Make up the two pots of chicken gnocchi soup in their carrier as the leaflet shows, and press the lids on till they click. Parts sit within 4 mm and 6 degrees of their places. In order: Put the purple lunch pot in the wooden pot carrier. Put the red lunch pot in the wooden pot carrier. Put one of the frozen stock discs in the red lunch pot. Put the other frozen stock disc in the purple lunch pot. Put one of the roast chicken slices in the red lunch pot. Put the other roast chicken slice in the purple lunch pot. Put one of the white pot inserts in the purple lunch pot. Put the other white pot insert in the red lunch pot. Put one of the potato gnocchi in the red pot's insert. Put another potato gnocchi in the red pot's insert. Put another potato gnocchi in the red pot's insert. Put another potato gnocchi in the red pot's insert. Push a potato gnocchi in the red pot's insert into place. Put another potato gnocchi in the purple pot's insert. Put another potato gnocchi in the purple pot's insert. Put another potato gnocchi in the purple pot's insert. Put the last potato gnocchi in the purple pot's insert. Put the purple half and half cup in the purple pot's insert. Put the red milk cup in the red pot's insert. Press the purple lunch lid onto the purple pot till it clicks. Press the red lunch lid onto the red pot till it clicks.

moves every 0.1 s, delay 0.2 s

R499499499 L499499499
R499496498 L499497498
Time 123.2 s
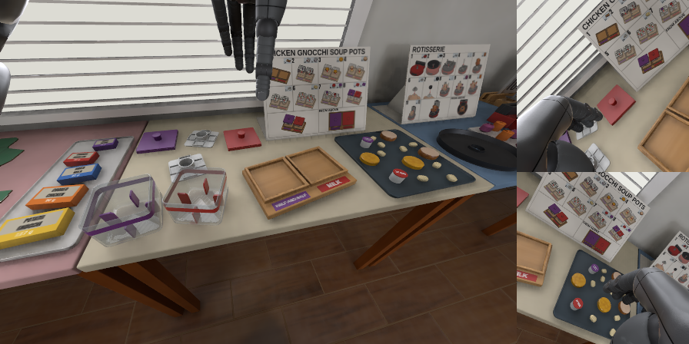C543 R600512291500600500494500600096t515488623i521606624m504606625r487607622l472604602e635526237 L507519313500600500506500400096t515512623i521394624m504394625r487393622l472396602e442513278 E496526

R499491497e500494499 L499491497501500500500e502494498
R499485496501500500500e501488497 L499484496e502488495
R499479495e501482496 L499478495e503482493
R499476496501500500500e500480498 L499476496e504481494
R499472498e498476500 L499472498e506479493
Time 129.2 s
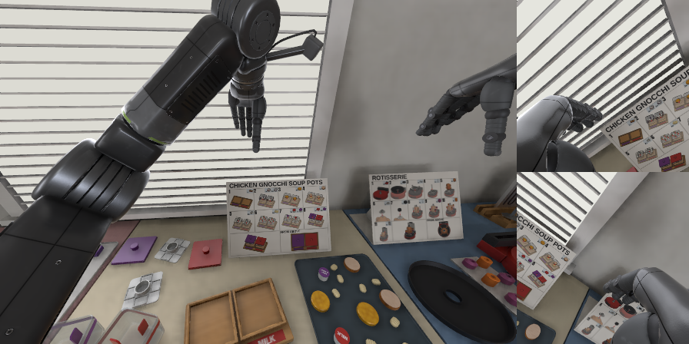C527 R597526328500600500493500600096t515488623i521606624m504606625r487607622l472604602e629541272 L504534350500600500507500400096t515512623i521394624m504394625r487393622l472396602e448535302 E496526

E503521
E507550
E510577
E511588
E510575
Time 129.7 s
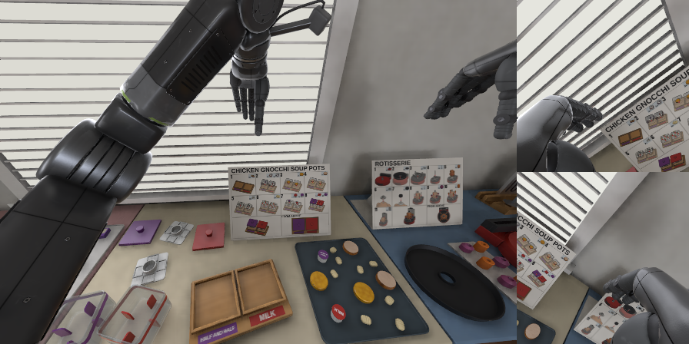C537 R599523326500600500496500600096t515488623i521606624m504606625r487607622l472604602e630537269 L507530351500600500504500400096t515512623i521394624m504394625r487393622l472396602e450531304 E497535

hold
hold
hold
hold
hold
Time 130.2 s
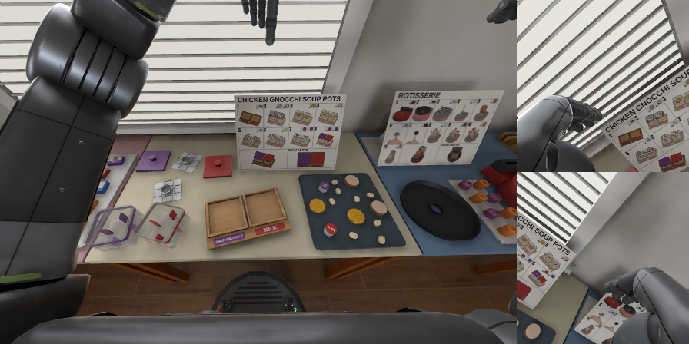C552 R603517325500600500499500600096t515488623i521606624m504606625r487607622l472604602e632532267 L511524353500600500500500400096t515512623i521394624m504394625r487393622l472396602e453525308 E499550

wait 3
Li501500500r500505501
Lm501500500r500528499l501515506
Li502500500m502500500r501560478l505546502
Lr502559452l507563478
Lr504535447l506548454
Ll504520457
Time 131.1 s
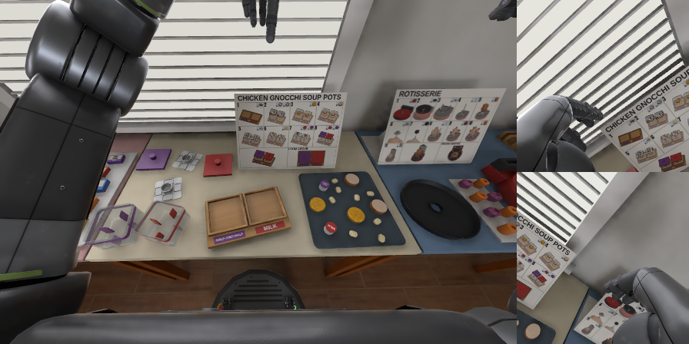C552 R603517325500600500499500600096t515488623i521606624m504606625r487607622l472604602e632531267 L511524353500600500500500400096t515512623i523395624m506394625r488451601l475442604e453525308 E499550

Lr500500488l500501478
Lr500500497l501500496
L495502497500501500500t500496501i501507501m500504500l500499497
L485509493501504500500t500490501i501513501m500510500e476506502
L473517488502508500500t500489501i500514501m500512500e454507501
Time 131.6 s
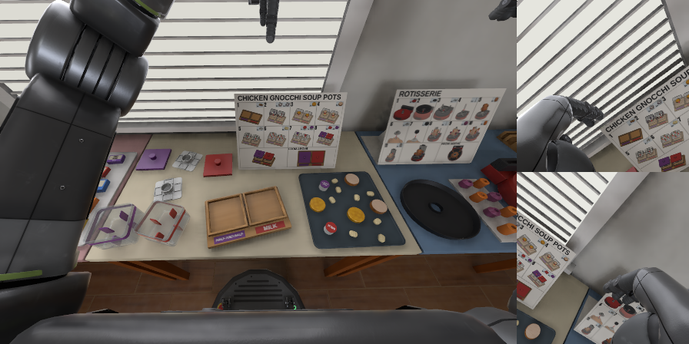C552 R603517325500600500499500600096t515488623i521606624m504606625r487607622l472604602e632531267 L511524352500600500500500400096t515512623i523396625m506395625r490460566l479462562e453526308 E499550

L462524484502510500500t500487500i500512500m500512500e438507496
L458528481502512499500t500488500i500511500m500512500e432509490
L456530480501513499500t500487500i500511500m500512500e431510483
L456531480501513499500t500486500i500511500m500512500e436516480
L457531480501513500500t500488500i500512500m500512500e442526479
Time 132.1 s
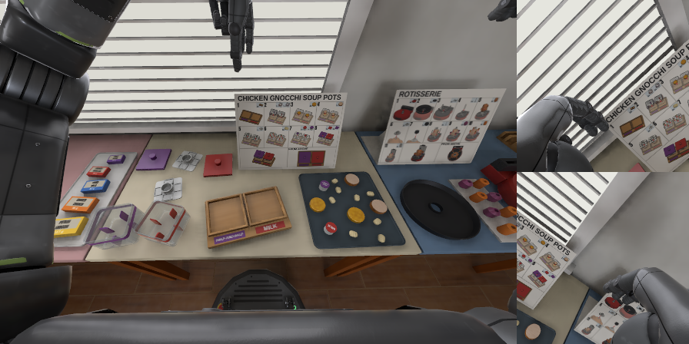C552 R603517325500600500499500600096t515488623i521606624m504606625r487607622l472604602e632531267 L494537345501600504482504402062t515492624i524417626m506414625r490460566l478461559e422530305 E499550

L458530480502513499500t500490500i500512500m500512500e446531476
L457530481502513499500t500491500i500506500m500512500
L456530481501513499500t500492500i500505500m500505500
L455532481501513499500t500497500m500504500e454537460
L456530481502513499500i500501500m500501500
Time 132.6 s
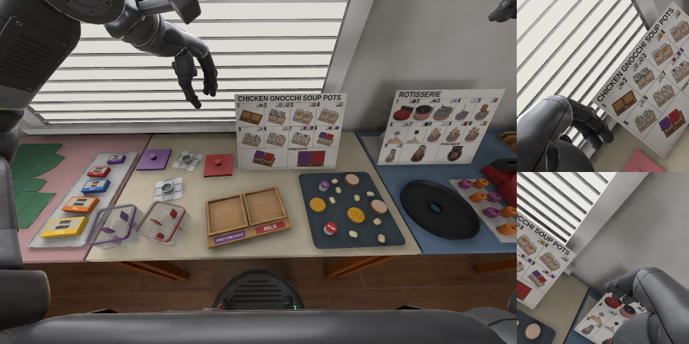C552 R603517325500600500499500600096t515488623i521606624m504606625r487607622l472604602e632532267 L472554336503600507460508409030t515476624i524431626m506431625r490460566l478461559e394546291 E499550

L456530481502513499500t500497499i500503499m500504499r500500499
L457530481501513499500t500499500i500500499m500501500r500499500
L457531481501513499500t500498500i500501500m500501500
L457530482501513499500i500499500m500499500
L457530482501512498500
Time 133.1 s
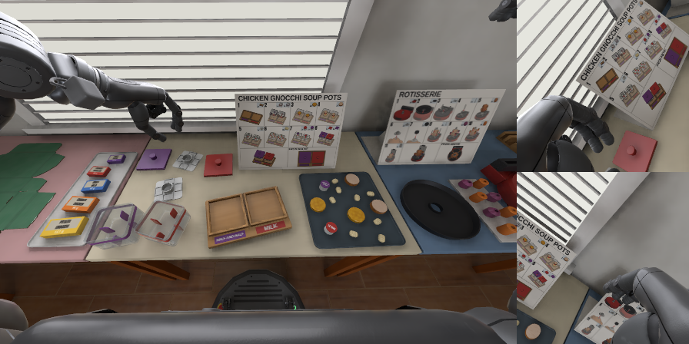C552 R603517325500600500499500600096t515488623i521606624m504606625r487607622l472604602e632532267 L450570327507599509440512421026t515474624i524433625m506433625r490459566l478461559e374558262 E499550

L457530482502512498500i500499500r500501500
L456531482502513498500
L457530483501513499500
L457531483501513499500t500501500
L458531483501513498500e502489473
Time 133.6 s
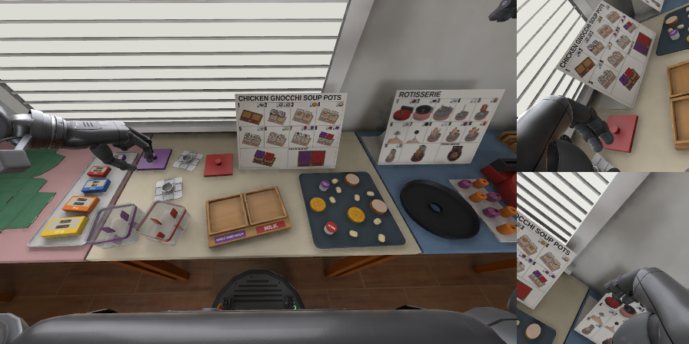C552 R603517325500600500499500600096t515488623i521606624m504606625r487607622l472604602e633532267 L428586318512599510424516437026t515473624i524433625m506433625r490460566l478461559e368550231 E499550

L457531483502513498500e502497480
L457531483502514498500e501501488
L458531482501514499500e501499495
L457531482500514499500e500500500
L457531483500513499500
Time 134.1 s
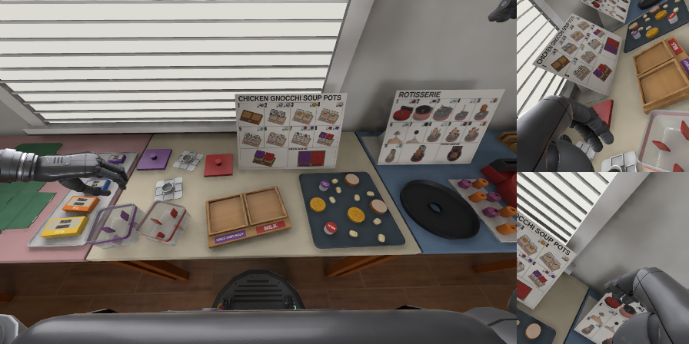C552 R603517325500600500499500600096t515488623i521606624m504606625r487607622l472604602e633532267 L406602309518598509413520456027t515474624i524433625m506433625r490460566l478461559e369547222 E499550

L459529485501513498500
L460530484501513498500
L465527486500511499500
L472521489500509499500
L481514492500507500500
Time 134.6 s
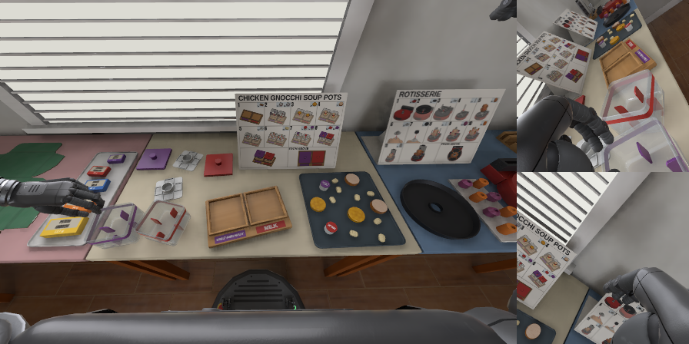C552 R603516325500600500499500600096t515488623i521606624m504606625r487607622l472604602e633532267 L385617300523597506406524476027t515474624i524433625m506433625r490460566l478461559e368550226 E499550

L491507496
hold
hold
hold
hold
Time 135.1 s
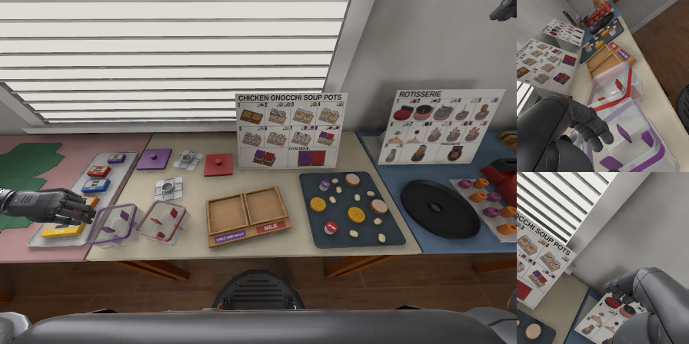C552 R603516325500600500499500600096t515488623i521606624m504606625r487607622l472604602e633532267 L380621297524597505405524482027t515474624i524433625m506433625r490460566l478461559e368551229 E499550

hold
hold
L501498501
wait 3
L500514501
L500528501
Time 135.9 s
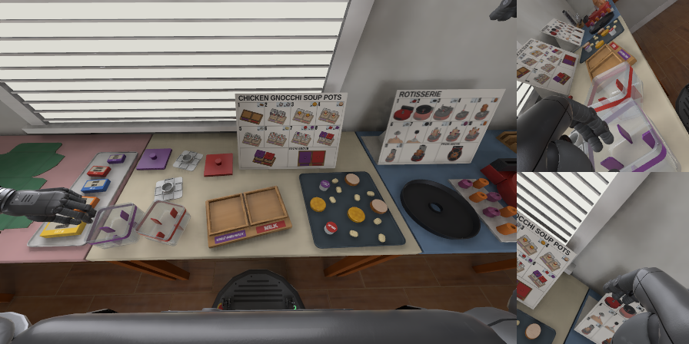C552 R603516325500600500499500600096t515488623i521606624m504606625r487607622l472604602e633532267 L380621298524597505405524482027t515474624i524433625m506433625r490460566l478461559e368551229 E499550

L501531501
L500524500
L501513500
hold
L501499500500500500500
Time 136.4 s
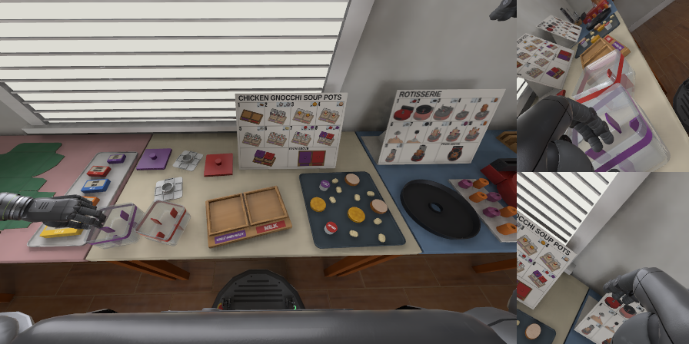C552 R603516325500600500499500600096t515488623i521606624m504606625r487607622l472604602e633532267 L380633298524597504405524482027t515474624i524433625m506433625r490460566l478461559e368555234 E499550

hold
hold
Lt500495500i500504500m500504500
hold
Li500504500m500504500
Lt500496500i500504500m500504500
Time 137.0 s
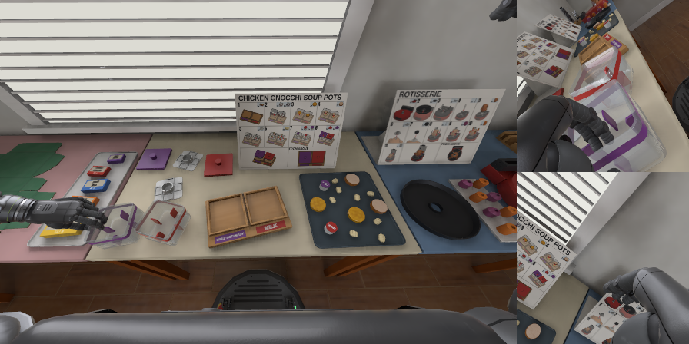C552 R603516325500600500499500600096t515488623i521606624m504606625r487607622l472604602e633532267 L380633298524597505405524482021t515471624i524435625m506436625r490460566l478461559e368555234 E499550

Lt500496500i500504500m500504500
Lt500496500i500505500m501504500
Lt500496500i500505500m501504500
Lt500496500i500505500m500504500
Lt500496500i500505500m500505500
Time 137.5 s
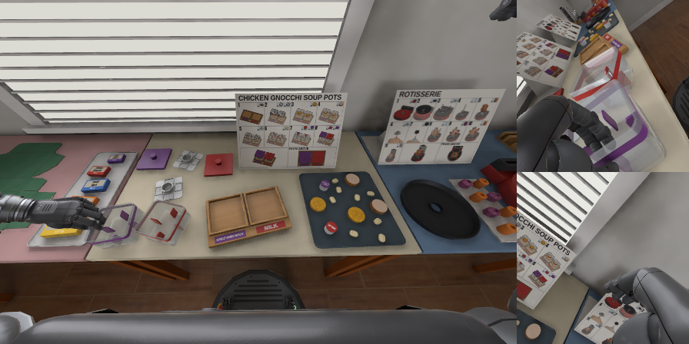C552 R603516325500600500499500600096t515488623i521606624m504606625r487607622l472604602e633532267 L380633298524597505405524482009t515465624i524442625m507441625r490460566l478461559e368555234 E499550

Lt500495500i500505500m500505500
Lt500495500i500505500m500505500
Lt500499500i499501500m499500500
Lt501486495i498506497m499505497r500499498l501500499
L501498501t503473487i496512494m499511493r500500497l501500497
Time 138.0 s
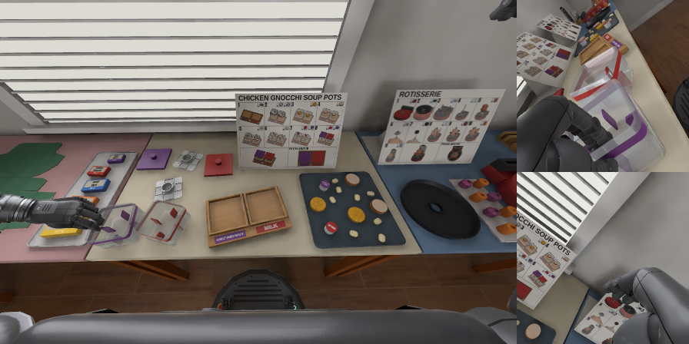C552 R603516325500600500499500600096t515488623i521606624m504606625r487607622l472604602e633532267 L380633298524597505405524482001t515462625i524447626m506446626r490460566l478461559e368555234 E499550

L501488501t505465481i496517491m499516490
L501475501t504468482r500500497
L501461500499499500500t504468483i497519491m498517490r500500497l501500498
L503451500498499500500t504469483l501499498
L507446502498499501500i497520491r500500497l501499498
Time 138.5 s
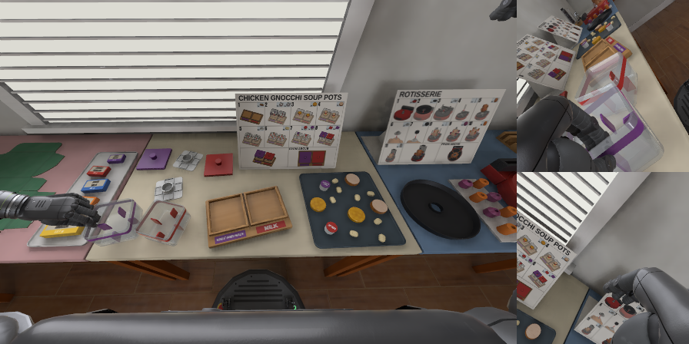C552 R603516325500600500499500600096t515488623i521606624m504606625r487607622l472604602e633532267 L380625298524597504405524482000t515458623i522446625m506447625r490460562l479461556e368552230 E499550

L512446502l500500498
L520448504498500500500
L528453505498499500500i494517492r500499497l500500498
L539468507498499500500
L548482508
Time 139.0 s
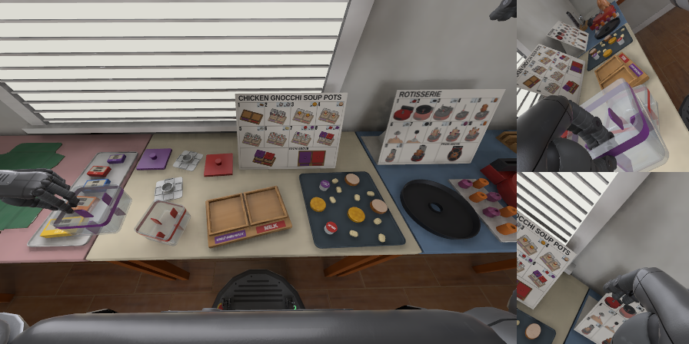C552 R603516325500600500499500600096t515488623i521606624m504606625r487607622l472604602e633532267 L388598299522598501405522480000t516459624i526448625m508446625r490460559l479460553e369547224 E499550

L553498508498500500500r499499499l500499499
L553508509498499500500
L553514509
L554516509499499500500r500498499l500499499
L554516508499499500500
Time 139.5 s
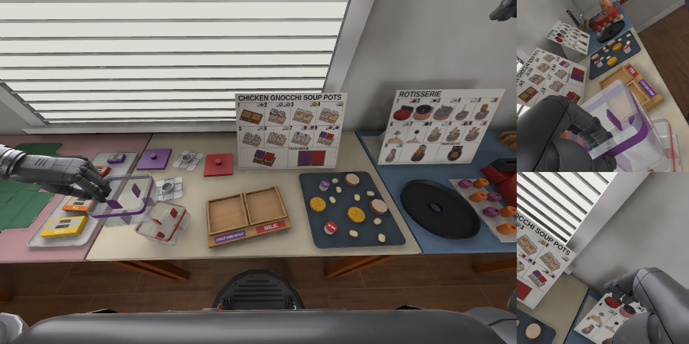C552 R603516325500600500499500600096t515488623i521606624m504606625r487607622l472604602e632532267 L413597303521598499405520478000t516459624i524448625m508446625r490459557l478459551e368549227 E499550

L553516508499499500500
L553516509499499500500
L553516509499500500500
L552516509499500500500e505519537
L552517508498499500500
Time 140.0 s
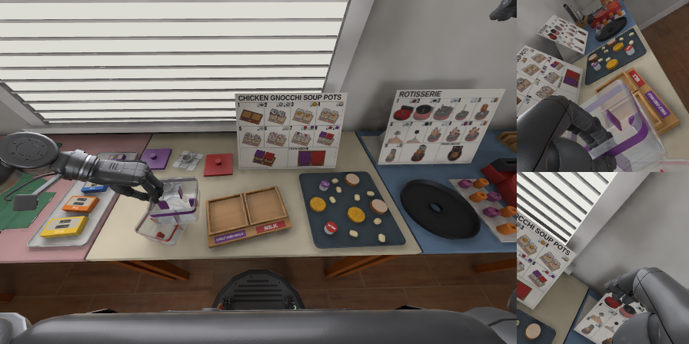C552 R603516325500600500499500600096t515488623i521606624m504606625r487607622l472604602e632532267 L441606307520598496405518476000t516459624i524448625m508446625r490457556l478458551e368557240 E499550

L549518508
L544520506499499500500
L533520505
L521518503
L509511501t505469483m497518489
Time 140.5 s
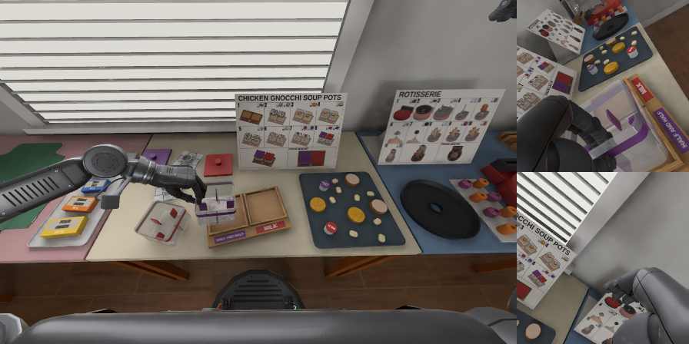C552 R603517325500600500499500600096t515488623i521606624m504606625r487607622l472604602e632532267 L464616310519598493405517475000t516459624i524448625m508446625r490457556l478458551e374567259 E499550

L503504500
hold
hold
hold
hold
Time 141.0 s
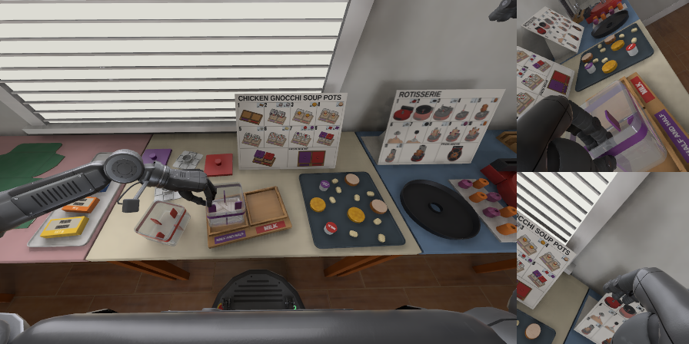C552 R603517325500600500499500600096t515488623i521606624m504606625r487607622l472604602e632532267 L467619311519598494405517475000t516459624i524447625m506447625r490457556l478458551e375569261 E499550

L499499499
Li495518491
L499499499
L499499499
L499499499499500500500t505469484i497520490
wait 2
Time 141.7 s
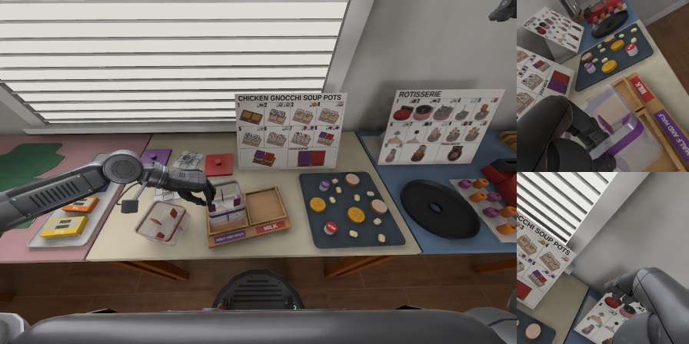C552 R603517325500600500499500600096t515488623i521606624m504606625r487607622l472604602e632532267 L466619310519598493405517475000t515459623i522446626m506448625r490457556l478458551e375569260 E499550

L500499498506503500500
L500499495511507501500
L499499492514508502500
L499500492513508502500
L499504495508505501500
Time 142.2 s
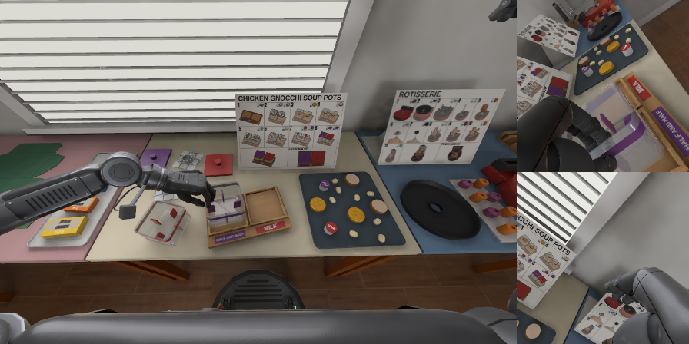C552 R603517325500600500499500600096t515488623i521606624m504606625r487607622l472604602e632532267 L466619309518598504403518484000t516459624i523447626m506448625r490457556l478458551e374568258 E499550

L500508499
L500509500
L500506500500500500500
L502503499
L504501497
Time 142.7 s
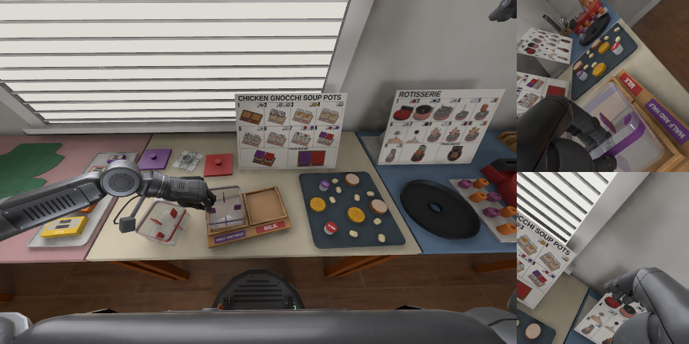C552 R603517325500600500499500600096t515488623i521606624m504606625r487607622l472604602e632532267 L466623308517598510402518489000t516459624i523447626m506448625r490457556l478458551e373569257 E499550

L504500497
L502500498
L500502499499500498500
L498504501498500496500
L496507502497500495500t503469484m499515491
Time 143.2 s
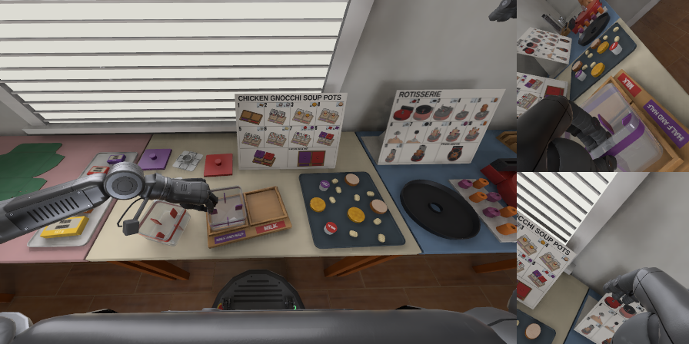C552 R603517325500600500499500600096t515488623i521606624m504606625r487607622l472604602e632532267 L467624307517598510402518489000t516459624i523447626m506448624r490457556l478458551e374570257 E499550

L496508502496501494500
L496508502496501493500
L496507503496500494500e500501500
L497507502497500496500
L497504502499500497500
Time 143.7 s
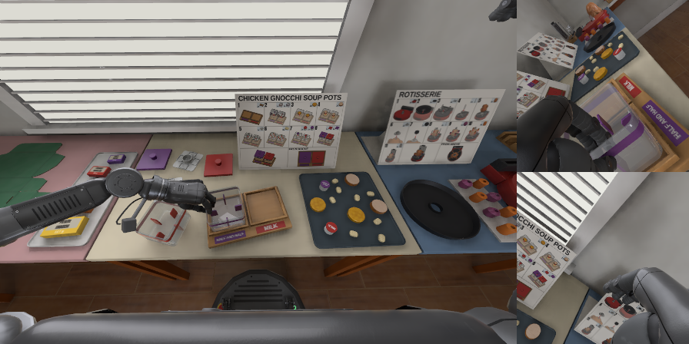C552 R603517325500600500499500600096t515488623i521606624m504606625r487607622l472604602e633532267 L466627308527596504405527488000t516459624i523447626m505448624r490457556l478458551e374571256 E499550

L498502501
hold
hold
hold
L500500500
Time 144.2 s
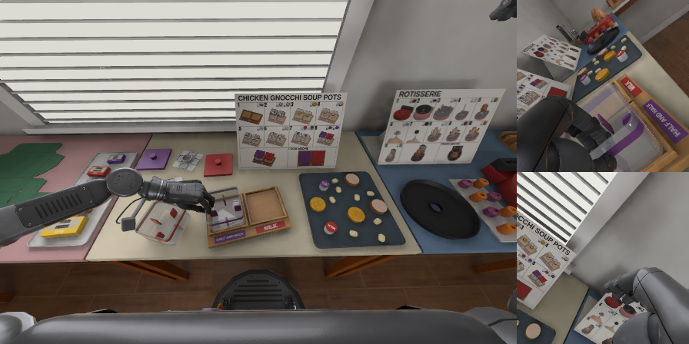C552 R603517325500600500499500600096t515488623i521606624m504606625r487607622l472604602e632532267 L465628309530595503405530488000t516459624i523447626m505448624r490457556l478458551e373571256 E499550

Lt501484494i498510496m500508496
Lt500499500i500501500m500501500
Lt500501500i500499500m500499500
Lt500501500i500499500m500498500
Lt500502499i499498499m500498499
Lt500502499i499498499m500498499
Lt500509500i500491499m500492500r500501504l500501503
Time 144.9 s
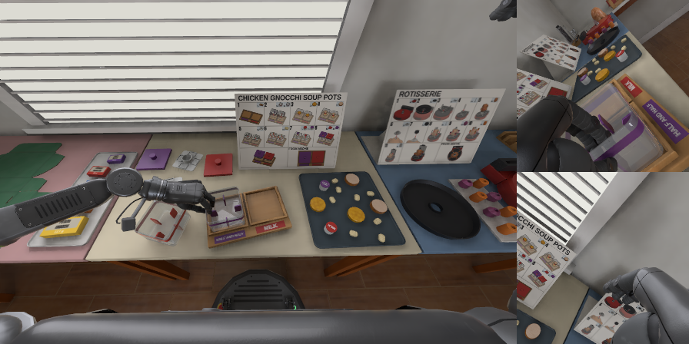C552 R603517325500600500499500600096t515488623i521606624m504606625r487607622l472604602e632532267 L465629309530595503405530488002t516462624i524444626m505445625r490457556l478458551e373571256 E499550

Lt500512501i500488500m500488501
L500492500i501491500m501490501r500502507l501502506
L500480500r500500504l500501503
L497466500500502500500r500499503l500500503
L492457500500505501500r500500502l500500502
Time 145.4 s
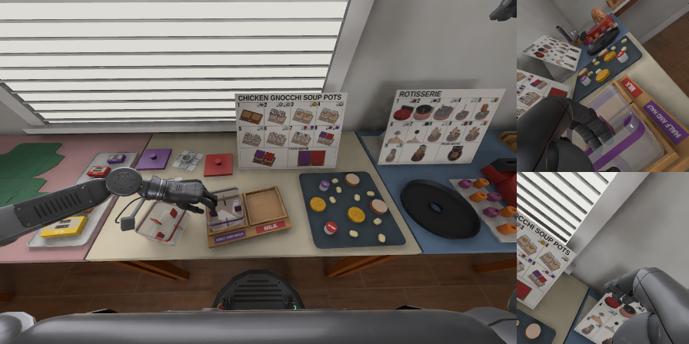C552 R603517325500600500499500600096t515488623i521606624m504606625r487607622l472604602e632532267 L465625309530595503405530488025t516473624i524433625m506433625r490459562l478460556e373570255 E499550

L480459499500508501500t499500500
L465471498500510501500
L453488497500510502500r500501501l501500501
L449503496500510502500r500501501
L449513496499510501500r500501501
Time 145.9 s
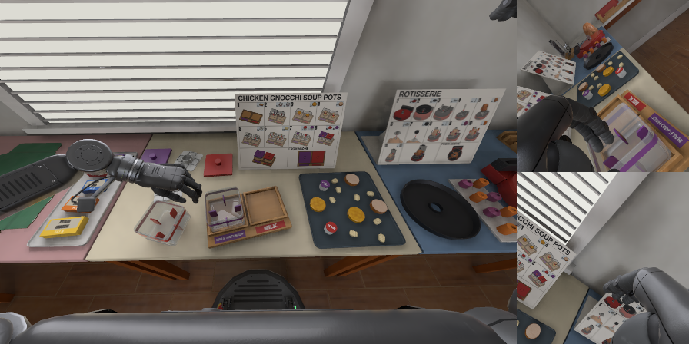C552 R603517325500600500499500600096t515488623i521606624m504606625r487607622l472604602e632532267 L452609308528596500404528501026t515474624i524433625m506433625r490459564l478460558e370563250 E499550

L449518497500510501500r500500501l500501501
L451519498500510502500r500500501
L454519498500509502500
L460517497500508502500
L468514497500507502500
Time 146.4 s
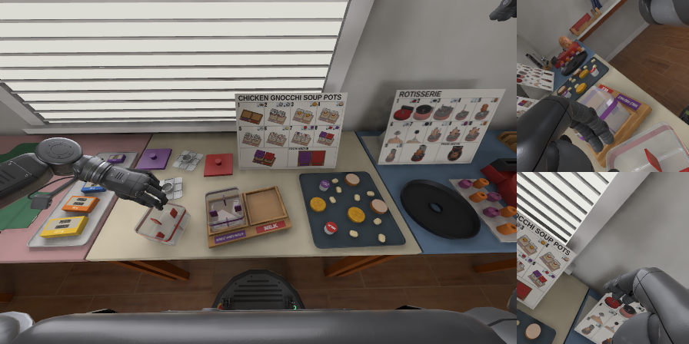C552 R603516325500600500499500600096t515488623i521606624m504606625r487607622l472604602e632532267 L427617306526597496405526517026t515474624i524433625m506433625r490460566l479461559e370562245 E499550

L480509498
L491504499500502501500
hold
hold
hold
